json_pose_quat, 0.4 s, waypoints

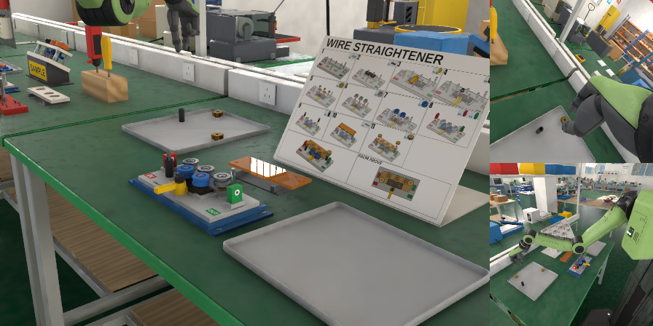R 692 -200 213, 0 0 -100, 99 -12 0, 11, tips 16 28 124, 15 65 126, 6 44 74, -10 40 66. Base. Camera -648 -693 423, 91 22 -35, 24 -97 1
{"arm": {"position": [0.692, -0.200, 0.213], "rotation": [0.000, -0.748, -0.664, 0.000], "gripper": 0.011, "thumb": [0.016, 0.028, 0.124], "index": [0.015, 0.065, 0.126], "middle": [0.006, 0.044, 0.074], "ring": [-0.010, 0.040, 0.066]}, "base": [0.000, 0.000, 0.000]}

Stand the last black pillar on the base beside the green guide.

{"arm": {"position": [0.694, -0.201, 0.105], "rotation": [0.000, -0.747, -0.665, 0.001], "thumb": [0.015, 0.028, 0.124], "ring": [-0.010, 0.041, 0.065]}}
